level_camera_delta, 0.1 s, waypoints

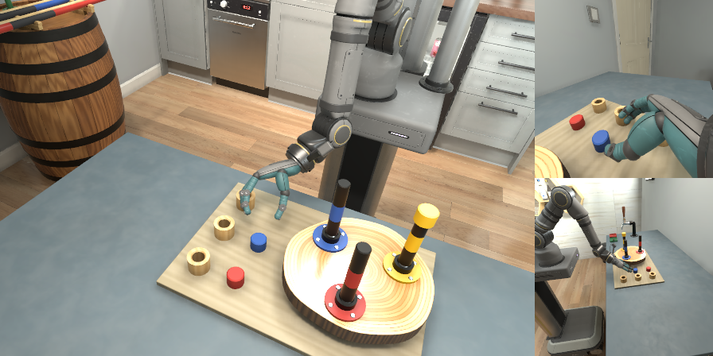R 22 512 508, -14 64 -75, -98 -1 17, 46, tips 12 10 104, 20 69 106, 5 69 105. Base. Camera 577, 4 64 76, 100 -6 0

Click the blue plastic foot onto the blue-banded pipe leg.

R497518479500500500495t500501500i500498500m500498500
